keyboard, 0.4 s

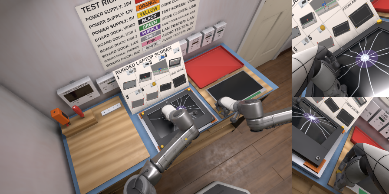R 341 911 438, 0 100 0, -47 0 88, 2, tips 17 37 121, 19 61 124, 7 49 68, -12 47 60. L 49 896 412, 0 100 2, 51 1 -86, 34, tips 14 -16 124, 16 -85 126, 6 -47 80, -11 -44 71. Base. Camera 1726, -9 85 53, 99 10 0

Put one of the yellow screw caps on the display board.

R> f1 thumb 1 -12 4 index -1 10 4 L> z4
